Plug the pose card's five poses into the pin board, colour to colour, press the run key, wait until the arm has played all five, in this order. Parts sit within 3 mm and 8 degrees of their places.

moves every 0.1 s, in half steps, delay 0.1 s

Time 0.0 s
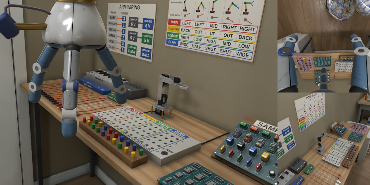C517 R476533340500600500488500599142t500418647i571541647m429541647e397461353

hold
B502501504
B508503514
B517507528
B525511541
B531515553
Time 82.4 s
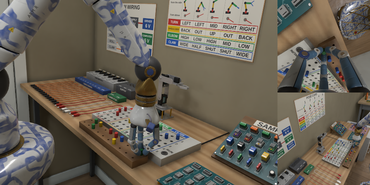C517 R507598424500600500407500536009t500489647i511506647m488507647e454474415

R500472500t500513493i483491489m517490489
R500454500m516491490
R500444504
R504450520i484492490
R507468540
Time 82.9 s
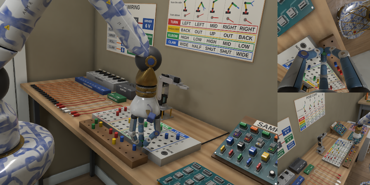C517 R507588424500600500407500536007t500490646i510505646m489506646e448470413

R514486563
R516496580
R517500588
R517502588
R517504586
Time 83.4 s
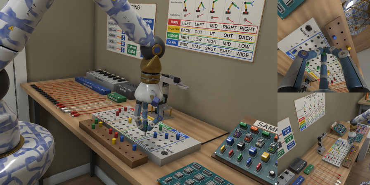C517 R512585445500600499407500536007t500490646i510505646m489506646e451474422

R515510582
R511526562e516530541
R508540538
R504530516
hold
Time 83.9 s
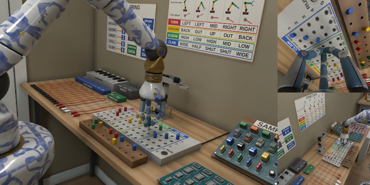C517 R515591459499600499407500536007t500490646i510505646m489506646e455481430

hold
hold
R500500500
R500502500i483493490
R500504500
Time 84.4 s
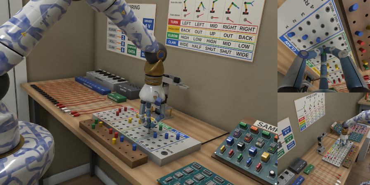C517 R515591459500600500407500536007t500490646i510505646m489506646e455481430

R500506500
R500510500
R500512500
R500512500
R500510500
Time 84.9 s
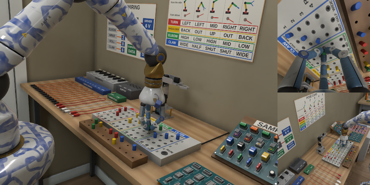C517 R515594459500600500407500536007t500490646i510506646m489506646e456482431

R500510500
R500510500
R500512500
R500512500
R500508500
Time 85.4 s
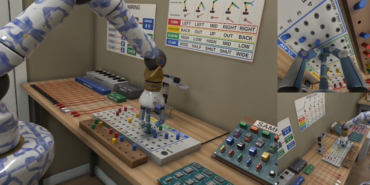C517 R515597459500600500407500536007t500490646i510506646m489506646e458484431

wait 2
Rt500508496i488495494m512494494
R500500500t500502499i496499498m504498498
Rt500499500i501500500m499500500
Rt500499500i501501500m499500500
R500500500t500498500i501501500m499501500
R500496500t500498500i502501500m498501500
R500486500t500493500i505503500m495503500
R497476499
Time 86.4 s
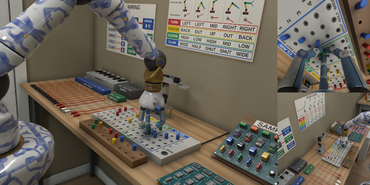C517 R515597459500600500407500536013t500487646i512507647m486508647e457483431

R492468486m498501500
R485464467
R473474437
R464490413
R459502400
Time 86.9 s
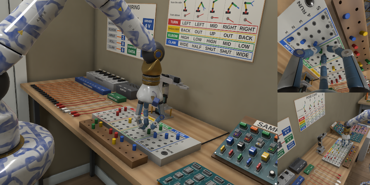C517 R509590447500600500407500536022t500481646i516509647m483509647e451475423

R460508404
R469516426
R478520450
R490514476
R497506493
